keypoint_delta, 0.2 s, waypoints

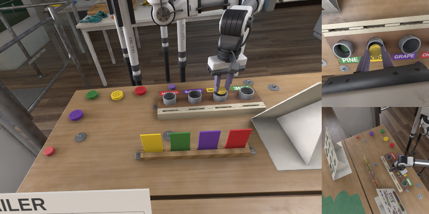R 187 400 509, 0 100 0, -99 0 -14, 29. Base. Camera 478, -6 68 73, 100 9 0

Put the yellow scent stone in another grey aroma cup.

R500509500515500502485500498 B500499500
